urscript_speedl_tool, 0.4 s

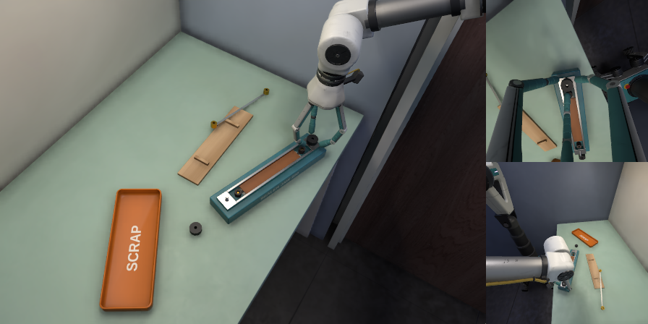R 210 824 656, 0 100 0, -1 0 -100, 38, tips 0 -25 199, 21 12 200, -22 13 200. Base. Camera 881, 4 82 58, 100 -5 0

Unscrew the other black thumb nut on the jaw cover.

speedl(in_tool([0.000, 0.002, 0.000, 0.00, -0.01, 2.16]), a=5)
rq_move(200)
set_thumb([0.000, 0.000, 0.000])
set_index([0.000, 0.000, 0.000])
set_middle([0.000, 0.000, 0.000])
set_base([0.000, 0.000, 0.000])
